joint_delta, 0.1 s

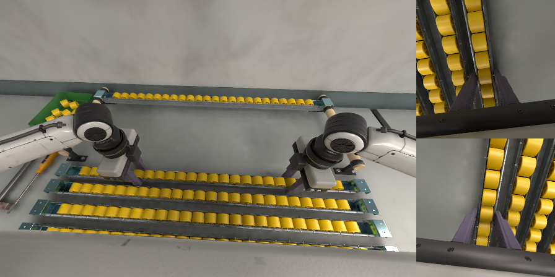R joints 50 60 -68 126 68 -90 -27, 341 -242 21, -1 0 -100, -100 1 1, 40. L joints 47 58 -64 126 66 -93 -29, 345 238 21, 0 0 -100, 100 -1 0, 40. Torso joints 384. Base. Head 3 54. Camera 143 4 523, 58 3 -81, 5 -100 0

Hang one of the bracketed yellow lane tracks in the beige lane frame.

R534506529522548460511490 L535504528522548458511460 B500500500 E501500
